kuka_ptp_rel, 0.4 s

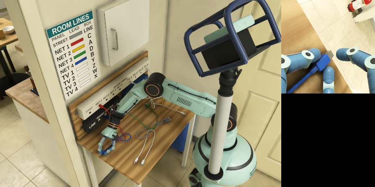R joints -17 63 77 -110 -52 108, 521 363 21, -10 76 -64, 85 40 34, 27, tips 0 -22 146, 19 11 146, -18 11 146. Torso joints 301. Base. Camera -186 913 1200, 46 -61 -64, -80 -60 -1

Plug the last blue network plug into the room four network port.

PTP_REL {A1 -0.02, A2 -1.81, A3 4.00, A4 4.43, A5 2.65, A6 -2.15}
GRIP(28.7)
